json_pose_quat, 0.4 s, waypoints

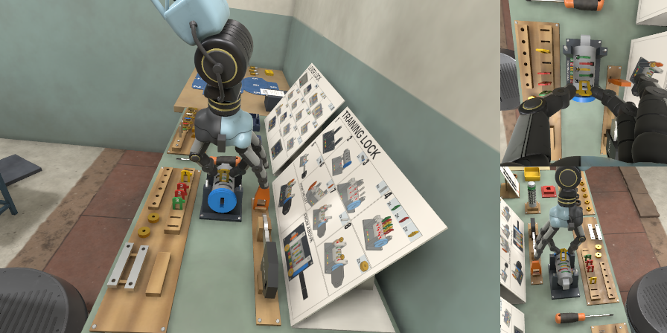R 731 -21 123, 9 24 -97, 98 -20 4, 24, tips 0 -25 176, 30 97 176, 0 22 177, -30 95 176. Camera 637 -551 487, 24 80 -54, 97 -21 12
{"arm": {"position": [0.731, -0.021, 0.123], "rotation": [0.065, -0.767, -0.629, -0.112], "gripper": 0.024, "thumb": [0.000, -0.025, 0.176], "index": [0.030, 0.097, 0.176], "middle": [0.000, 0.022, 0.177], "ring": [-0.030, 0.095, 0.176]}}

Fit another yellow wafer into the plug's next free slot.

{"arm": {"position": [0.734, -0.007, 0.118], "rotation": [-0.005, -0.771, -0.636, -0.034], "gripper": 0.009, "thumb": [0.000, -0.022, 0.175], "index": [0.030, 0.096, 0.176], "middle": [0.000, 0.018, 0.176], "ring": [-0.030, 0.094, 0.176]}}
